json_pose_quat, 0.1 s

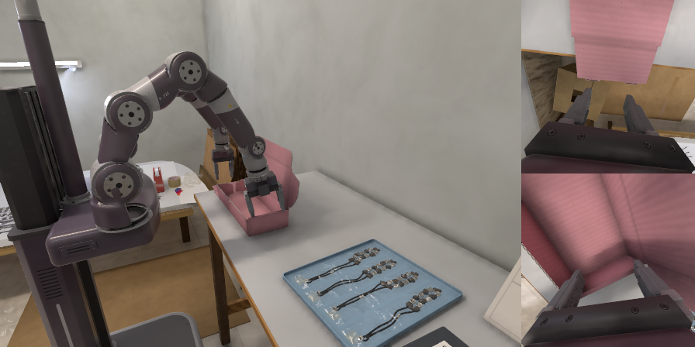R 466 -150 67, 19 -1 -98, 96 -22 19, 88. L 467 322 35, -1 0 -100, -100 9 1, 58. Base. Camera 112 -926 503, 37 86 -34, 91 -41 -3
{"right": {"position": [0.466, -0.150, 0.067], "rotation": [0.064, 0.777, 0.622, 0.073], "gripper": 0.088}, "left": {"position": [0.467, 0.322, 0.035], "rotation": [0.004, 0.675, -0.738, -0.002], "gripper": 0.058}, "base": [0.000, 0.000, 0.000]}

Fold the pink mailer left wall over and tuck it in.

{"right": {"position": [0.465, -0.150, 0.058], "rotation": [0.049, 0.779, 0.622, 0.061]}, "left": {"position": [0.468, 0.322, 0.036], "rotation": [0.004, 0.675, -0.738, -0.003]}}
